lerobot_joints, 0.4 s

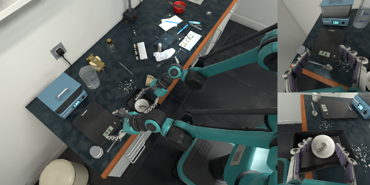R joints -13 50 145 43 65 115, 645 119 35, 28 69 -67, 93 -37 0, 78. L joints 6 30 144 157 -44 31, 675 314 124, 68 35 -64, 45 -89 -1, 102. Torso joints 82. Camera 415 401 887, 30 -34 -89, -80 -60 -4
{"right_j1.pos": -12.6, "right_j2.pos": 49.6, "right_j3.pos": 145.4, "right_j4.pos": 42.6, "right_j5.pos": 65.0, "right_j6.pos": 114.7, "right_grip.pos": 68, "left_j1.pos": 5.8, "left_j2.pos": 30.1, "left_j3.pos": 144.0, "left_j4.pos": 156.8, "left_j5.pos": -44.1, "left_j6.pos": 30.5, "left_grip.pos": 88, "t1.pos": 81.6}

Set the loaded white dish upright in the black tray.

{"right_j1.pos": -12.5, "right_j2.pos": 49.0, "right_j3.pos": 145.1, "right_j4.pos": 42.6, "right_j5.pos": 65.1, "right_j6.pos": 114.7, "right_grip.pos": 76, "left_j1.pos": 5.8, "left_j2.pos": 30.1, "left_j3.pos": 144.0, "left_j4.pos": 156.8, "left_j5.pos": -44.1, "left_j6.pos": 30.5, "left_grip.pos": 88, "t1.pos": 81.6}
